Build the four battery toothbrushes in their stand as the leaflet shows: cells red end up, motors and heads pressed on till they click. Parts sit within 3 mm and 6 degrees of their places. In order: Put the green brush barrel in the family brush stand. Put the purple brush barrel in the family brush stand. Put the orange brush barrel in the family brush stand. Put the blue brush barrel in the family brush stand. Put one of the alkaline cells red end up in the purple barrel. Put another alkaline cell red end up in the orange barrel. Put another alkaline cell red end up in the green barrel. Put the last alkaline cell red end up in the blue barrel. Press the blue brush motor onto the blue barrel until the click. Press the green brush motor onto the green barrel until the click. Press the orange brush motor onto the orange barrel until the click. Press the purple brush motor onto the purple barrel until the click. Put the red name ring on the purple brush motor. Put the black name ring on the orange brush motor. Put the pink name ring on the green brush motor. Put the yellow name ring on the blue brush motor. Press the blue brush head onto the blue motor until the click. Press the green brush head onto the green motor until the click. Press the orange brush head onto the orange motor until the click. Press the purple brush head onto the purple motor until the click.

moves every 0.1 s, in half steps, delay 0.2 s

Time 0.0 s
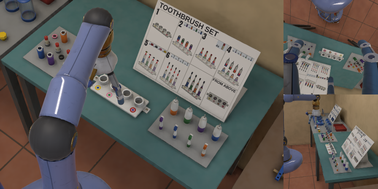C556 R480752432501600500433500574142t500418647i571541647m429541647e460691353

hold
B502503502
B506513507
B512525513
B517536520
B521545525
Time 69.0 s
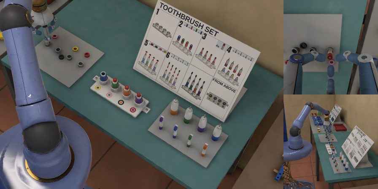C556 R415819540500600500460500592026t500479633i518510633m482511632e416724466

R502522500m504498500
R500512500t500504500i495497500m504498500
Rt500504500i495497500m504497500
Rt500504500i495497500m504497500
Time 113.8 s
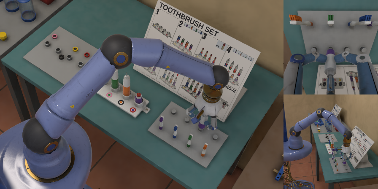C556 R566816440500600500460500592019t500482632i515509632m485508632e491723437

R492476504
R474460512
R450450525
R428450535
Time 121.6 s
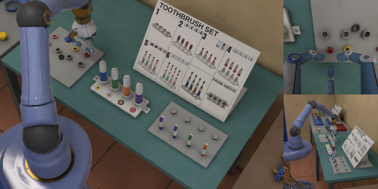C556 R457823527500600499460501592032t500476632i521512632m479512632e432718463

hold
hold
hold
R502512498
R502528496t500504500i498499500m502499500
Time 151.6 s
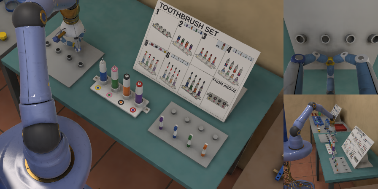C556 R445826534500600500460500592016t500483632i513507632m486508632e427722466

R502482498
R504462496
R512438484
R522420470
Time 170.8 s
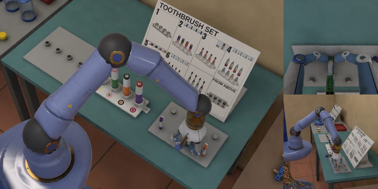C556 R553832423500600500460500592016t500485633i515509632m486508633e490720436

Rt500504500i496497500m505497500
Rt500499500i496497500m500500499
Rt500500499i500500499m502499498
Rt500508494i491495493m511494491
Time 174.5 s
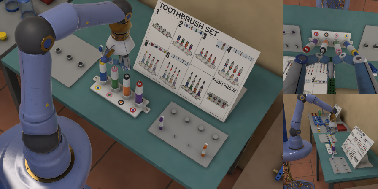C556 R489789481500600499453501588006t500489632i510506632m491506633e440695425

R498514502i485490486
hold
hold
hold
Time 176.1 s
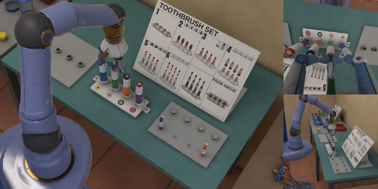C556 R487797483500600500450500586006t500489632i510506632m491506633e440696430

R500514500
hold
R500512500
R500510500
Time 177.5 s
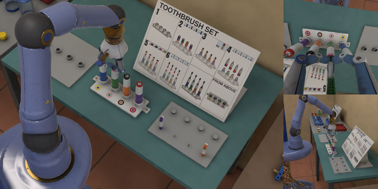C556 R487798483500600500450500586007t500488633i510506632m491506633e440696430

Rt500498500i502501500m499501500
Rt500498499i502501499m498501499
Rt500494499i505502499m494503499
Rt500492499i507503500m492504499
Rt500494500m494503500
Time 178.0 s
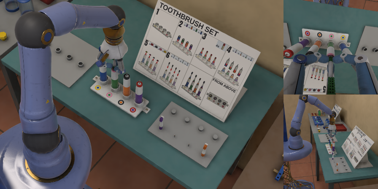C556 R487798483500600500450500586014t500484632i513508632m487508633e440696430

hold
R500498500
R500482500
R500460500
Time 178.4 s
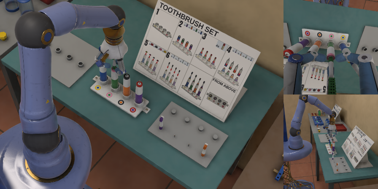C556 R487798483500600500450500586027t500478632i518511632m482510633e440696430

R500432500
R500414500
R500420500
R504438496498500500500
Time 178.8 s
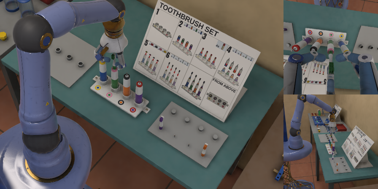C556 R487785483500600501450499586027t500478632i518511632m481511633e440694423

R518460486
R536478470
R557492449500502500500
R573500435500504500500
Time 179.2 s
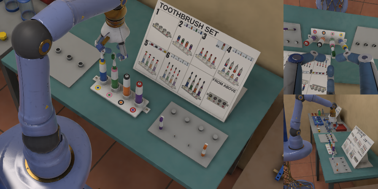C556 R491775480500600500450500586027t500478632i518511632m481511633e441693419

R581504427500504500500
R583508427
R583512427500504498500e518506522
R583516429e522510530
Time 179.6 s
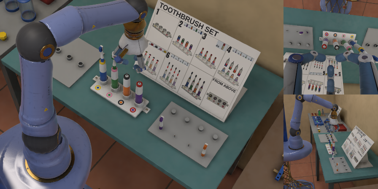C556 R507776465500600500452499588027t500478632i518511632m481511633e444693419

R583518429498504498500
R583520427
R583522427500504498500
R579526427
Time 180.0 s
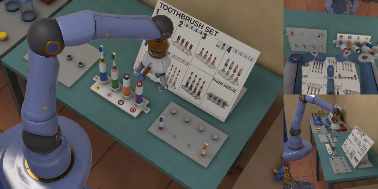C556 R525780450500600500454500589027t500478632i518511632m481511633e451696425

R581530427500504498500
R581532429
R579536431498504498500e572538521
R575540433e574542515
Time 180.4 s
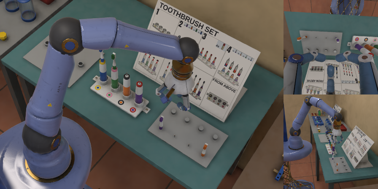C556 R542786434499600500456499590027t500478632i518511632m481511633e465701430

R573546435500504498500e576544503
R571554437e578546495
R563566445500504498500
R550574457
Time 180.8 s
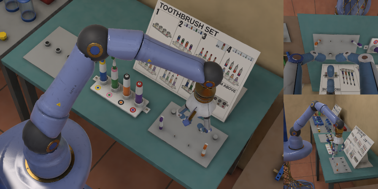C556 R558796420499600500458500591027t500478632i518511632m481511633e481711432

R530564474
R512548490500502498500
R502526500
hold
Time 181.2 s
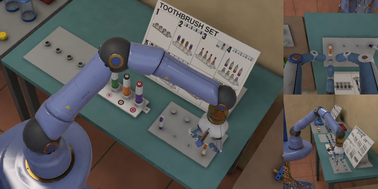C556 R565809414499600500460500592027t500478632i518511632m481510633e491719430

hold
hold
R498512502
R498528502
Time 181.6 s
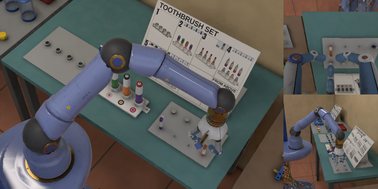C556 R565810414500600500460500592027t500478632i518511632m481510633e491719431

R498546500
R498562500e518524510
R500568500e520528510
R500566500t500503500i498499500m503499500e520528508
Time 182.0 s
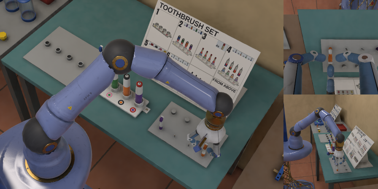C556 R565819414499600500460500592027t500478632i518511632m481510633e494722432

R498552498t500505500i496498500m504498500
R498534498t500505500m504498500
R500518500t500504500i496498500m504497500
Rt500503500i496498500m504497500
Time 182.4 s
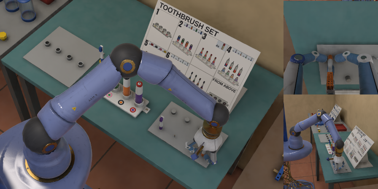C556 R565831414499600500460500592019t500483632i516509632m485509633e498727433

Rt500503500i496498500m504497500
Rt500504500i496498500m505498500
Rt500504500i496497500m505498500
Rt500499500i496497500m500500499
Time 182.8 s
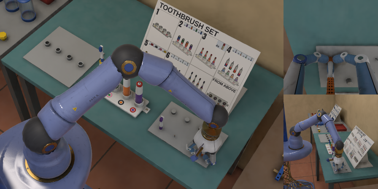C556 R565832414500600500460500592010t500486632i511507632m489506633e498728433

Rt500503498i496497497m505497496
Rt500510492i487492488m514491487
Rt500514490i484491485m518490485
R500498500
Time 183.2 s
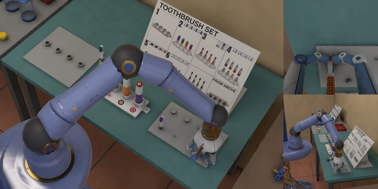C556 R565832414500600500460500592007t500487632i509505632m490505632e498728433

R500490500
R500480500
R500468500
R500464500
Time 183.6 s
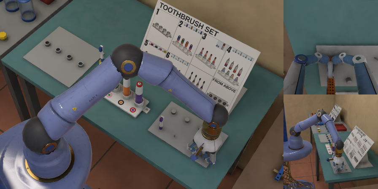C556 R565830414500600500460500592007t500488632i509506632m490505632e497727433

R500474500
hold
hold
hold
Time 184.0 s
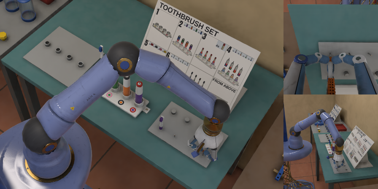C556 R565824414500600500460500592007t500488632i509506632m490505632e495724432

hold
R498482502
R492462506
R478442518500498500500
R464428534500496500500e446456513
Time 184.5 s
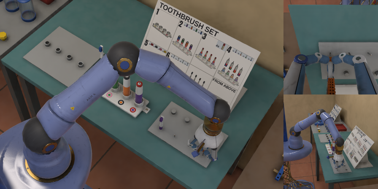C556 R565822415500600500460500592007t500488632i509506632m490505632e494722432

R448426549i484490485m517489485e432450517
R439436557500498502500t500515489i482489482m519488483e426450515
R433444563500496502500t500517487i480488480m521487480e424452511
R429450567t500517486i479487478m522487478e424456505
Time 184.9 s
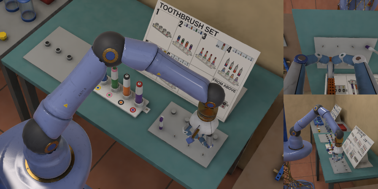C556 R556808422501600500458500591007t500488632i509506632m490505632e480712434

R427456569500496502500e424462501
R423462571
R423466571500498502500
R421470573500498502500
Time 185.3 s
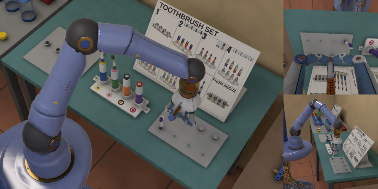C556 R541798436501600500456500590007t500488632i509506632m490505632e464703434

R421472573500496502500
R421476573
R421480573500496502500
R421484573e460488486
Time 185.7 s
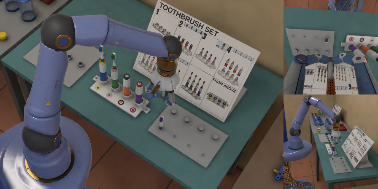C556 R524792451501600500454500589007t500488632i509506632m490505632e451697429

R421486575500498502500e464492492
R423492571500496502500
R433500561
R448508547
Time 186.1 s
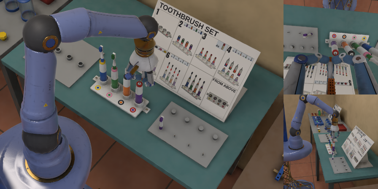C556 R507788467501600500452501588007t500488632i509506632m490505632e443695426

R470518526t500516488i481488480m520487481
R488522510t500512491i485490486m516490487
R498514502
hold
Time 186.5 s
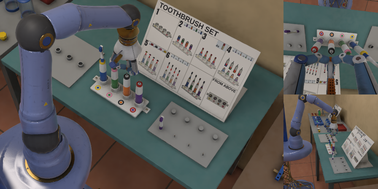C556 R498791475500600500451500587007t500488632i509506632m490505632e441695428

hold
R500504498500496500500
R500510496500494500500
R500510498
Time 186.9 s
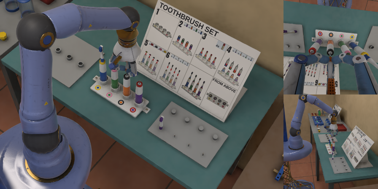C556 R498792475500600500451500587007t500488632i509506632m490505632e441695428

R500506500500498500500
R500506500
R500508500
R500514500
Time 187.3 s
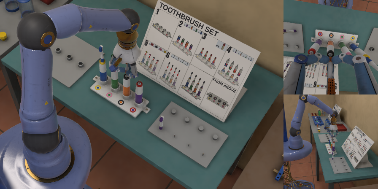C556 R498794475500600500449500586007t500488632i509506632m490505632e442696429

R500518498
R500518498
R500518500t500514489i483488483m518489484
R500516500t500516488i481487481m520487482
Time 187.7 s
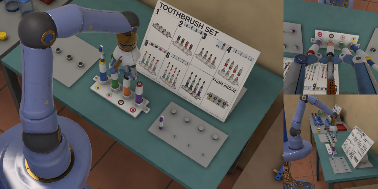C556 R498797475500600500449500586007t500488632i509506632m490505632e442696431

R500516500t500517486i479486478m522486479
R500512500
R500512500m522486480
Rt500517487
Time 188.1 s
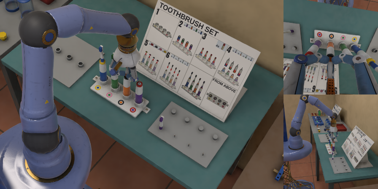C556 R498799475500600500449500586007t500488632i509506631m490505632e442697431

R500510500i479487479m523487478
R500500500
R500490500
R500490500
Rt500514489i482489483m519489482
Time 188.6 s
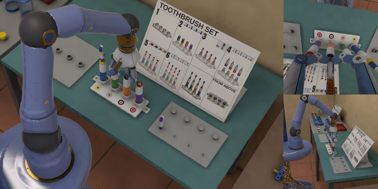C556 R498798475500600500449500586007t500488632i509506632m490505632e442696431

Rt500512491i485491486m517490485
R500498500
Rt500509494i488493490m513493490
R500502500t500503498i496497497m505497497
R500506500t500499500i501500500m499500500
Rt500499500i501501500m499501500
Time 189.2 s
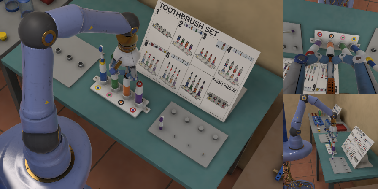C556 R498797475500600500449500586007t500488632i509506632m490505632e442696431

Rt500498500i502501500m498501500
Rt500498499m498501499
Rt500494500i505503500m494503500
Rt500493500i507504500m493504500
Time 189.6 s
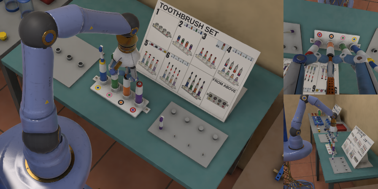C556 R498798475500600500449500586012t500485632i511507632m488506632e442696431

hold
Rt500498500
R500498500
R500484500
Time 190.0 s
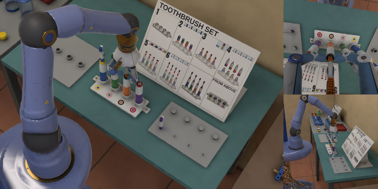C556 R498798475500600500449500586026t500478632i517511632m482510632e442696431

R500464500
R500436500i501500500
R500418500
R500422500
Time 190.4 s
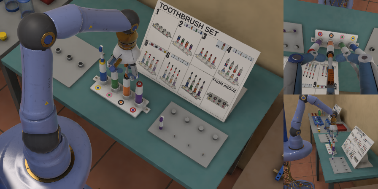C556 R498790475500600500449500586027t500478632i518511632m481510632e442695426

R502438498
R510460488
R524480474500502500500
R542500456500504500500
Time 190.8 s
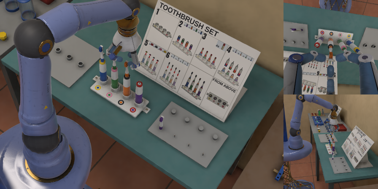C556 R498777474500600500449500586027t500478632i519511632m481510632e441693420

R557514437500506500500e508502508
R565526427498506500500e512506516
R565536427498506500500e520508520
R563546429500506500500e526510528
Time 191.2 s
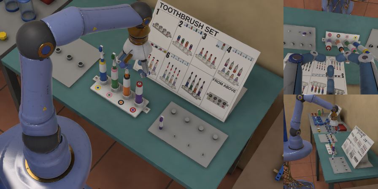C556 R509779462500600500452500588027t500478632i519511632m481510632e444693421

R561552433500506498500
R557562437500508498500
R549570443500508498500
R540580456498506498500
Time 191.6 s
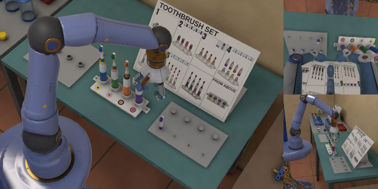C556 R522791448499600500456499590027t500478632i519511632m481510632e451697428

R526582470498504498500
R514568486500504498500
R504548494
R500524500
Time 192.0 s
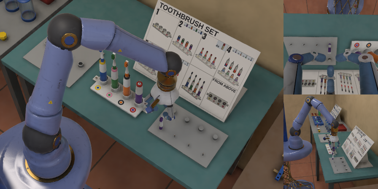C556 R529807441499600500460500591027t500478632i519511632m481510632e460702435

hold
hold
hold
R500512502e502508512
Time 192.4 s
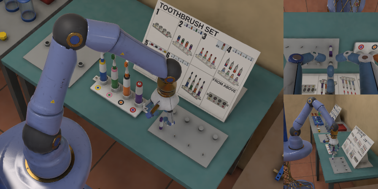C556 R529810441500600500460500592027t500478632i519511632m481510632e461703436

R500528504
R500546502
R500560498
R500568500
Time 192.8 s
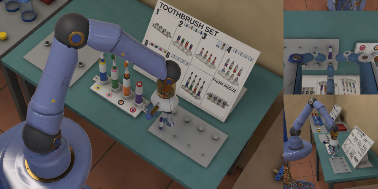C556 R529816441500600500460500592027t500478632i519511632m481510632e463705439

R498566500t500503500i498499500m502499500
R498552500t500505500i496498500m504498500
R500534498m504498500
R500518500t500504500i496498500m504498500
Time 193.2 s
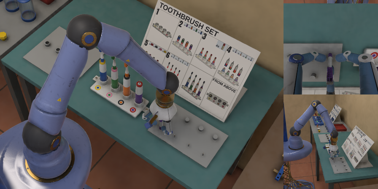C556 R529829441500600500460500592023t500481632i517510632m483510633e470711443

Rt500503500i496498500m504498500
Rt500503500i496498500m504498500
Rt500504500i496497500m504498500
Rt500504500i496497500m504498500
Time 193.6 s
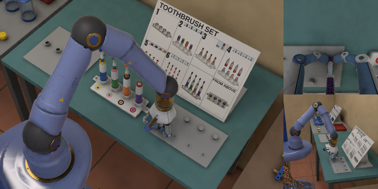C556 R529832441500600500460500592013t500485632i513508632m487507633e472712443

Rt500499500i496497500m501500500
Rt500502498i496498497m505497497
Rt500510493i487493489m514492489
Rt500514490i484491485m518490484
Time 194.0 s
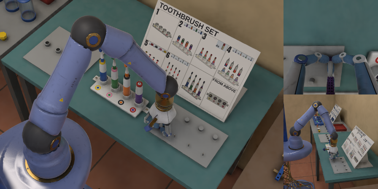C556 R529832441500600500460500592009t500486632i510506633m489506633e471712443

Rm516490486
R500492500t500512492
R500480500e488494502
R500468500
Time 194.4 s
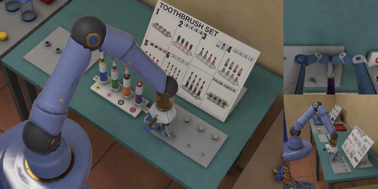C556 R529831441500600500460500592007t500488632i509506632m490506632e471711443

R500464500
R500474498
hold
hold
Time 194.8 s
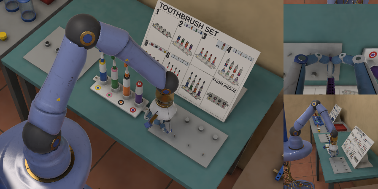C556 R529825441500600500460500592007t500488632i509506632m490506632e468709442

hold
hold
R500484502
R498464504500498500500
R492440510500496500500
